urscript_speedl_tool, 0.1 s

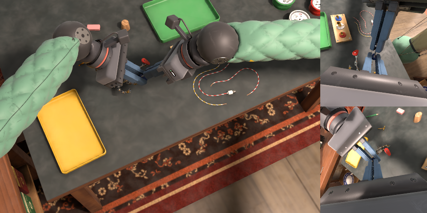R -24 820 458, -70 71 5, 40 33 85, 4. L -47 850 459, 70 71 -6, -8 0 -100, 12. Camera 964, 0 91 41, 100 0 0

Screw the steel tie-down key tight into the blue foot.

speedl(in_tool([-0.006, 0.002, 0.000, 0.00, 0.00, 0.00]), a=5) # right
rq_move(174) # right
speedl(in_tool([0.000, 0.000, 0.000, 0.00, 0.00, 0.00]), a=5) # left
rq_move(254) # left
